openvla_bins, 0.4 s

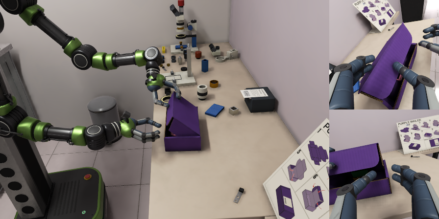R -32 81 1034, 99 8 -7, -11 61 -79, 34, tips 0 -26 145, 12 25 147, -12 25 146. L 32 -38 1127, 61 71 -35, -77 63 -6, 42, tips 0 28 144, 12 -28 145, -12 -33 146. Base. Camera 1482, -8 -84 -53

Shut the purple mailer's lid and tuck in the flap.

128 128 128 128 128 128 69 128 128 128 128 128 128 128 128 128 124 141 136 126 152 88 62 128 133 130 128 126 129 128 125 129 128 128 128
